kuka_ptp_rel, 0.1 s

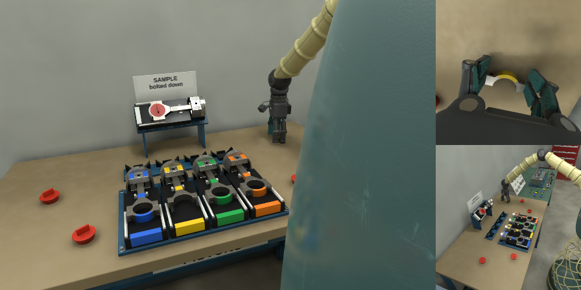R joints 120 33 5 75 -29 -46 -65, 834 -554 22, 1 0 -100, 86 -51 1, 75. Torso joints 679. Base. Camera 61 227 473, 77 -49 -41, -55 -83 -4

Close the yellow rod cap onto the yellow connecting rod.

PTP_REL {A1 1.11, A2 -0.16, A3 -0.29, A4 1.07, A5 -0.20, A6 -0.04, A7 0.04}
GRIP(66.5)
